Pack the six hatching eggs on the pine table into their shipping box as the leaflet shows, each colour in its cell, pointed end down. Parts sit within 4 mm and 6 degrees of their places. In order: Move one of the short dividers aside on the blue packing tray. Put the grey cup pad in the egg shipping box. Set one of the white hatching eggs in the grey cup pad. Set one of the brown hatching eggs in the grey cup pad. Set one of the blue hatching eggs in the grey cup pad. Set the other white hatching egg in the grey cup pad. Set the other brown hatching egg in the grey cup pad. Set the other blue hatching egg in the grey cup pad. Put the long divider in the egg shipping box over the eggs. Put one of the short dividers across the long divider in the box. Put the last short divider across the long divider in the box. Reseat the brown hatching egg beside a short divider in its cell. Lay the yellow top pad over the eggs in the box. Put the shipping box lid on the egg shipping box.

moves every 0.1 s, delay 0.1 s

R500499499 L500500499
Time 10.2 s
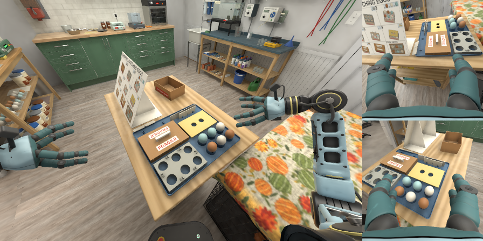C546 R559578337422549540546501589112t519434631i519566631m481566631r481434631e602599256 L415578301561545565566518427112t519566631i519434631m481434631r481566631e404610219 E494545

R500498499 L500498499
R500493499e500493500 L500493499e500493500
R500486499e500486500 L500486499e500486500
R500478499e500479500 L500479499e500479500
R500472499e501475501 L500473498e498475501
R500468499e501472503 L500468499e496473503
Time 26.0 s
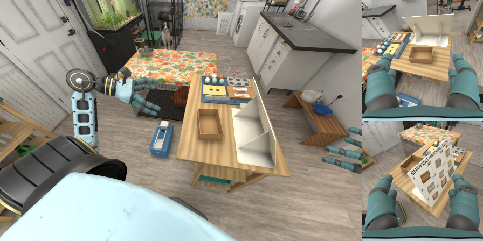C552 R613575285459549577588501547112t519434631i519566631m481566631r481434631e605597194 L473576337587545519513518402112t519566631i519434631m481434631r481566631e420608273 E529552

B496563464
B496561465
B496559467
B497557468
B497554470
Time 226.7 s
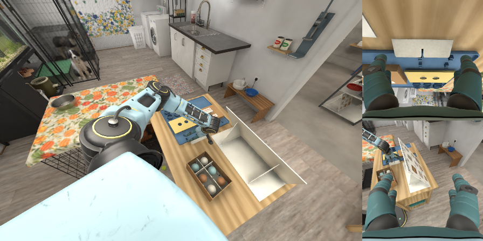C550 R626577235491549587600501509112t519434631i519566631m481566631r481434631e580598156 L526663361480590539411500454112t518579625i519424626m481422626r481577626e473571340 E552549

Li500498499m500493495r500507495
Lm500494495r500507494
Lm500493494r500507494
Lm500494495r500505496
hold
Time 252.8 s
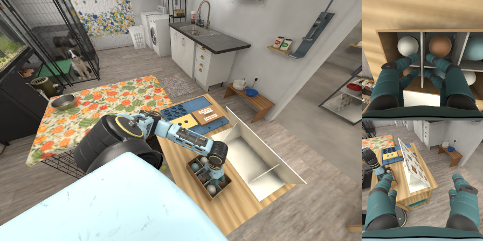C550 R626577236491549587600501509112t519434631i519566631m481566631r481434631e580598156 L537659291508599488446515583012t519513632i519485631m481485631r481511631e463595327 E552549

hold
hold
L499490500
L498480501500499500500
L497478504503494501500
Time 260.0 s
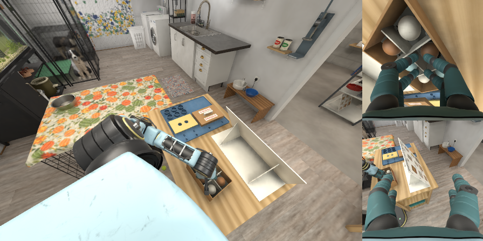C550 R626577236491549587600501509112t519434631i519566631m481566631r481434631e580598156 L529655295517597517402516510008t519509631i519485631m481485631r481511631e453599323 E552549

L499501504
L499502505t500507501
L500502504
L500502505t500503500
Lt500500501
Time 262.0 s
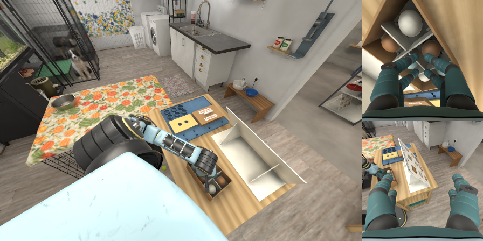C550 R626577236491549587600501509112t519434631i519566631m481566631r481434631e580598156 L530655297517597517402516510008t518509631i519485631m481485631r481511631e453598323 E552549

Lt498500502
Lt501505502
Lt503508501
Lt504505499
L499501501t503504499
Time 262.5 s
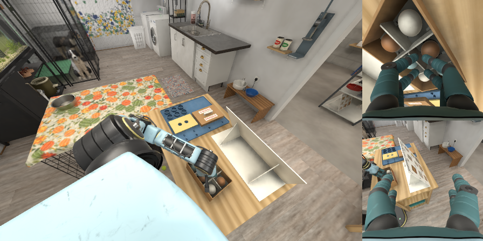C550 R626577236491549587600501509112t519434631i519566631m481566631r481434631e580598156 L530655297517597517402516510006t518507631i519485631m481485631r481511631e452598323 E552549

L499501503t502505499
L500500503t501506501
L500500504t499506503
L499500504t497501503
L499500504t497497502
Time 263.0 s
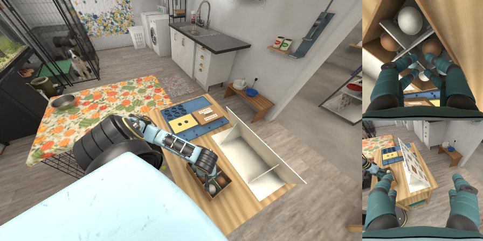C550 R626577236491549587600501509112t519434631i519566631m481566631r481434631e580598156 L530655298517597517402516510010t521511630i519485631m481485631r481511631e452598323 E552549

L499501504t496496501
Lt496499501
L499501502t498501501
Lt502502500
hold
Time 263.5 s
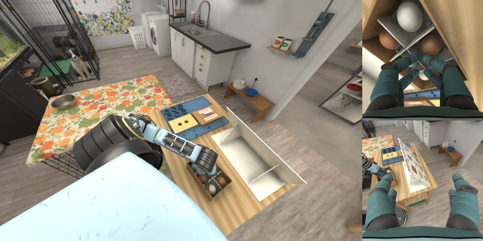C550 R626577236491549587600501509112t519434631i519566631m481566631r481434631e580598156 L530655299517597517402516510007t515508632i519485631m481485631r481511631e452597324 E552549

hold
Li500501501
hold
L499500500
L499499500
L499495500i500499500
L499491501i500499499
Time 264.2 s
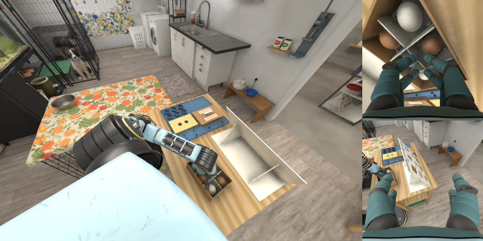C550 R626577236491549587600501509112t519434631i519566631m481566631r481434631e580598156 L530655300517597517402516510008t518509632i519485632m481485631r481511631e452597324 E552549

L499490500
L499492500
L499495500
hold
hold
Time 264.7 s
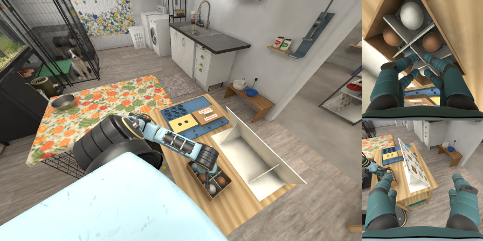C550 R626577236491549587600501509112t519434631i519566631m481566631r481434631e580598156 L530652300517597518402516510009t518509632i519484631m481485631r481511631e452596324 E552549

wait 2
L496497497500496502500t500509499i500498500m500497500r500507500
L494495494500492504500t500515499i500492500m500491500r500514500
L490493490501487505500
L488493488502483507500i500494500r500508500
L486494486503481508500
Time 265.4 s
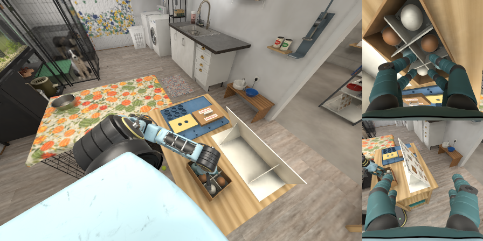C550 R626577236491549587600501509112t519434631i519566631m481566631r481434631e580598156 L528650298511597519401511499029t518523631i519478631m481478631r481522631e455599322 E552549

L485495485503481508500
L485496485503481508500
L485497485504481507500e514512488
L485499485504482507500e521501501
L486501486505483506500e528490514
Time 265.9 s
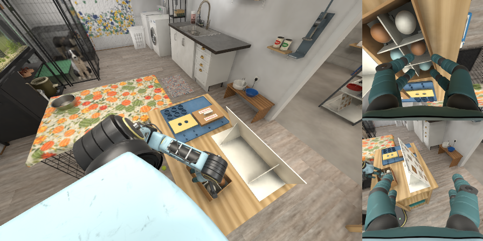C550 R626577236491549587600501509112t519434631i519566631m481566631r481434631e580598156 L522648292495597524404501474032t518524631i519476631m481476631r481524631e459604317 E552549

L489505491504487505500e524488514
L493508495503491504500e515494506
L496510498501495502500e506499500
L498509499
L498506500500499500500
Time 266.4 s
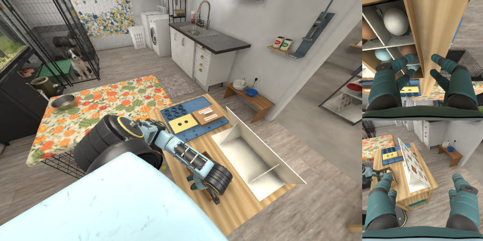C550 R626577236491549587600501509112t519434631i519566631m481566631r481434631e580598156 L518651288483595528410497456032t518524631i519476631m481476631r481524631e467602320 E552549

L498503500
hold
hold
hold
L499503500
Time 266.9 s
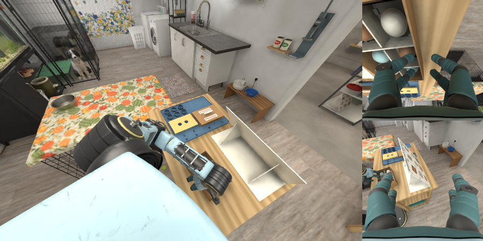C550 R626577236491549587600501509112t519434631i519566631m481566631r481434631e580598156 L518652288483595528411497455032t518524631i519476631m481476631r481524631e467602320 E552549

L499507501
L499509501
L499509500
L498508500
L498506500
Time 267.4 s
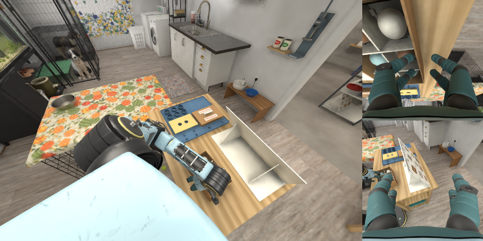C550 R626577236491549587600501509112t519434631i519566631m481566631r481434631e580598156 L518656288483595528410497456032t518524631i519476631m481476631r481524631e467602320 E552549

L499504501
hold
L500500502
L500499503
L500499504
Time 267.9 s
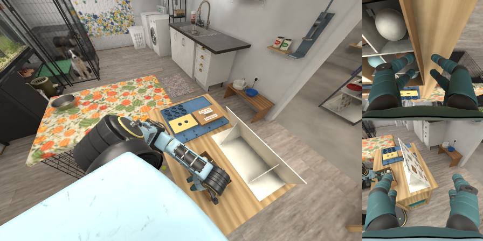C550 R626577236491549587600501509112t519434631i519566631m481566631r481434631e580598156 L518656289483595528410497456032t518524631i519476631m481476631r481524631e466602320 E552549

L500499504
L500499504
L500499503
hold
L499500501i500498501
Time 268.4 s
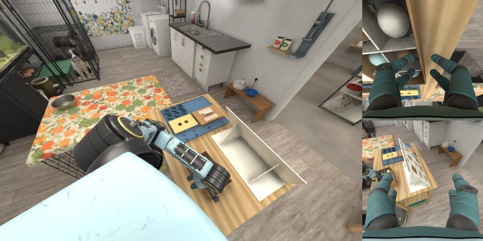C550 R626577236491549587600501509112t519434631i519566631m481566631r481434631e580598156 L518656290483595528410497456031t518524631i519477631m481476631r481524631e466602321 E552549

hold
hold
L499500501
L499500502i500497501
L499499503
L499499503
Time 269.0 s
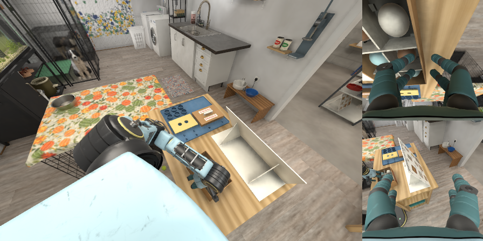C550 R626577236491549587600501509112t519434631i519566631m481566631r481434631e580598156 L518656291483595528410497456030t518524631i519477631m481476631r481524631e466602321 E552549

L500500503i500496501
L500500503
Li500495501
hold
hold
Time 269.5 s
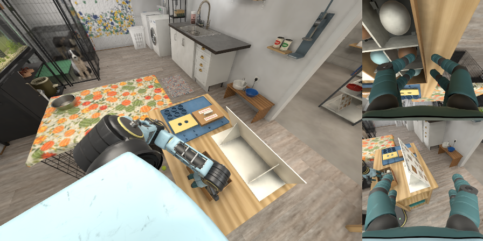C550 R626577236491549587600501509112t519434631i519566631m481566631r481434631e580598156 L519656292483595528410497456030t518524631i519478631m481476631r481524631e466601321 E552549

L498498500i500494502
L498495499i500493502
L498490500i500493501
L499486503501500499500i500497500
L501484513i500502499
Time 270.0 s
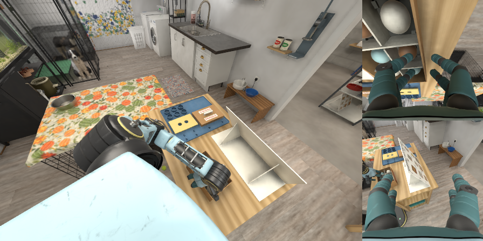C550 R626577236491549587600501509112t519434631i519566631m481566631r481434631e580598156 L518654291483595528410497456035t518524631i519473632m481476631r481524631e466601321 E552549

L503486524501501498500i500504499
L505491531
L506496532
L505499526501500499500
L504499519
